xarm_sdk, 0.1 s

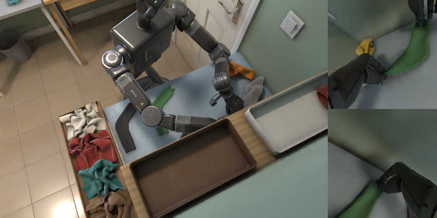R 731 -152 38, -1 1 -100, 88 -47 -1, 0, tips 15 38 125, 20 52 126, 8 50 127, -12 47 122, -28 49 109. L 607 47 39, 4 0 -100, -99 -11 -4, 0, tips 15 -38 125, 20 -52 126, 5 -51 126, -12 -47 122, -28 -49 109. Base. Camera 651 -465 1043, -29 27 -92, 72 69 -3
right.set_servo_cartesian([730.8, -152.3, 38.2, -179.2, -0.1, 62.1])
right.set_gripper_position(0)
right.move_thumb(15.2, 38.2, 125.4)
right.move_index(19.5, 51.6, 125.9)
right.move_middle(8.1, 49.7, 126.8)
right.move_ring(-12.3, 47.2, 122.0)
right.move_little(-27.8, 48.9, 109.5)
left.set_servo_cartesian([606.5, 47.2, 39.0, -177.9, -0.3, -83.7])
left.set_gripper_position(0)
left.move_thumb(14.6, -37.6, 125.5)
left.move_index(20.5, -51.5, 126.0)
left.move_middle(5.2, -51.1, 125.8)
left.move_ring(-12.4, -47.2, 122.0)
left.move_little(-28.1, -48.6, 109.5)
base.move(0.0, 0.0, 0.0)

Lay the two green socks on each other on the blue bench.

right.set_servo_cartesian([715.2, -157.0, 55.2, -179.1, 0.0, 62.1])
right.move_thumb(19.0, 71.9, 109.6)
right.move_index(19.6, 33.8, 117.8)
right.move_middle(5.4, 38.2, 120.8)
right.move_ring(-12.3, 47.1, 122.0)
right.move_little(-27.7, 48.9, 109.5)
left.set_servo_cartesian([590.9, 42.3, 55.5, -178.1, -0.2, -83.8])
left.set_gripper_position(4)
left.move_thumb(18.8, -71.7, 109.7)
left.move_index(19.2, -31.0, 116.9)
left.move_middle(5.1, -42.1, 121.1)
left.move_ring(-12.4, -47.9, 122.0)
left.move_little(-28.0, -48.6, 109.5)
